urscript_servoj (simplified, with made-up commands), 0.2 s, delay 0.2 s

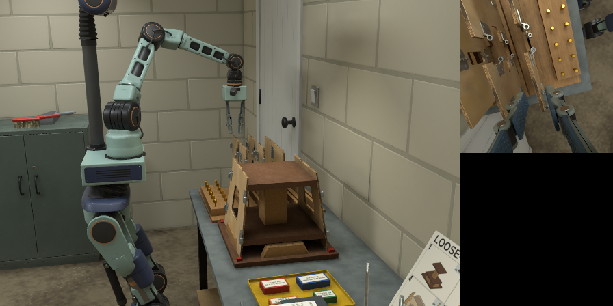R joints -65 37 -56 93 32 68 91, 485 228 307, 0 -1 -100, -100 -2 0, 30. Torso joints 406. Base. Camera 118 -1864 742, 16 96 -25, 99 -17 -2
servoj([-1.1422, 0.6534, -0.9768, 1.6267, 0.5660, 1.1809, 1.5885])
rq_move(200)
set_torso([0.406])
set_base([0.000, 0.000, 0.0000])

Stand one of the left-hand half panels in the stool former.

servoj([-1.1354, 0.6569, -0.9685, 1.6350, 0.5764, 1.1685, 1.5810])
set_base([0.000, 0.000, 0.0001])
